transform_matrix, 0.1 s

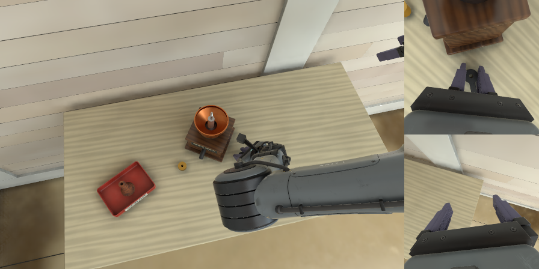R 338 -256 265, 49 -2 -87, 8 -100 6, 94. L 363 304 35, 48 9 -87, 18 -98 0, 27. Base. Camera 165 598 955, 34 -22 -92, -55 -84 0
right matrix: 0.870 0.078 0.486 0.338 0.098 -0.995 -0.016 -0.256 0.483 0.061 -0.874 0.265; gripper: 0.094
left matrix: 0.858 0.179 0.482 0.363 0.156 -0.984 0.088 0.304 0.490 0.000 -0.872 0.035; gripper: 0.027
base: 0.000 0.000 0.000

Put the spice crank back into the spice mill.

right matrix: 0.870 0.078 0.487 0.338 0.098 -0.995 -0.015 -0.255 0.483 0.061 -0.873 0.265
left matrix: 0.858 0.179 0.481 0.366 0.157 -0.984 0.087 0.306 0.489 0.001 -0.872 0.076; gripper: 0.000
